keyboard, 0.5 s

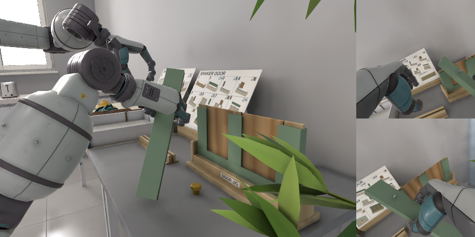R -41 125 654, 4 57 82, 97 17 -16, 48, tips 21 23 153, 29 91 154, 6 92 154. L -126 29 828, 28 96 5, -81 26 -52, 41, tips 22 -27 153, 30 -89 155, 6 -89 155. Base. Camera 342, -1 21 98, 100 4 0

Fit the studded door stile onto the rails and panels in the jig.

R> d36 r47 s14 i29 e22 j10 x15 L> d39 f19 s86 k25 q13 l16
